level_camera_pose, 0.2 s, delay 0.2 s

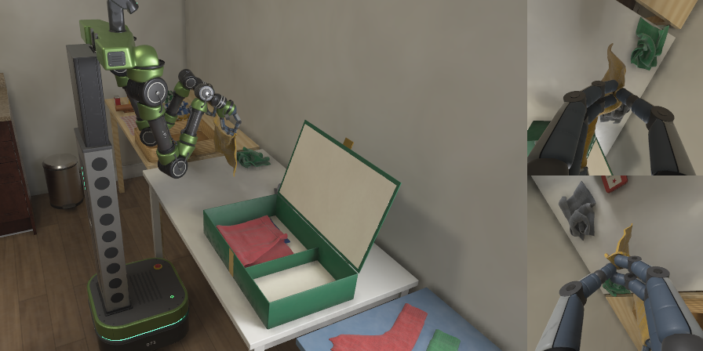R -104 830 1981, 26 95 14, -94 29 -18, 0, tips 0 -7 145, 12 8 147, -12 0 140. L -219 831 2205, 26 96 13, 70 -28 65, 0, tips 0 10 145, 12 -4 146, -12 -4 147. Base. Camera 1185, 2 47 88, 100 -5 0
R474707745526595514406529482000t500500500i500500500m500500500 L445708801526596513570472565000t500500500i500500500m500500500 B500500500

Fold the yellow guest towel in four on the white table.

R469716742519598510404521481000t500528482i500474487m500495497 L440716798519598509572480566000t500471483i500524487m500523487
